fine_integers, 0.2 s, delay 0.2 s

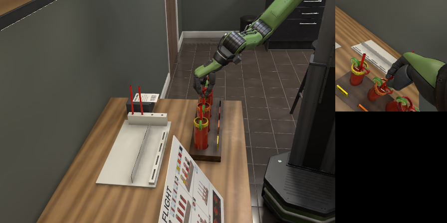R 556 -482 1045, 8 -1 -100, 43 -90 4, 0, tips 15 37 124, 24 53 125, 7 51 125, -10 40 64. Base. Camera 1536 -135 1644, -74 -39 -55, -43 90 -6
55646,-48217,104463,30332,6929,1253,16,1526,3696,12418,2411,5300,12544,661,5125,12508,-963,4028,6430,0,0,0

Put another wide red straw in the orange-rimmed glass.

55640,-48237,104288,30329,6914,1227,218,1522,3497,12418,2413,5501,12544,655,5281,12487,-965,4027,6487,-7,0,0
